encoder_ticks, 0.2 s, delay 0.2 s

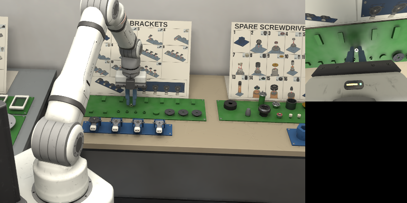R joints -28 46 92 0 42 -14, 582 275 21, 1 0 -100, 67 -74 1, 12. Torso joints 480. Base. Camera -545 -913 1024, 62 59 -52, 70 -71 2
1731,2573,3096,2044,2521,1885,12,480,0,0,2048

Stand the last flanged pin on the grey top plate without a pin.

1732,2570,3095,2044,2524,1885,0,480,0,0,2048
